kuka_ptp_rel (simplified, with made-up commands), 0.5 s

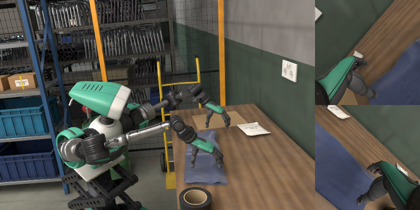R joints 134 14 -95 60 104 -64 6, 705 27 59, -1 -1 -100, 75 66 -1, 91, tips 15 -6 124, 21 100 126, 4 101 125, -13 101 122, -28 101 104. L joints 144 75 -95 107 75 -88 50, 582 370 72, 0 1 -100, -94 -35 0, 88, tips 15 5 125, 21 -99 126, 4 -98 126, -13 -98 122, -28 -97 106. Torso joints 66. Camera 1200 -800 642, -62 72 -31, 77 63 -10

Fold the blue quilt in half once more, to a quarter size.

R: PTP_REL {A1 -1.64, A2 1.13, A3 4.48, A4 0.94, A5 3.47, A6 -2.59, A7 -11.42}
R: GRIP(91.7)
L: PTP_REL {A1 -1.33, A2 -0.27, A3 1.55, A4 -1.45, A5 4.46, A6 4.49, A7 -10.33}
L: GRIP(87.8)
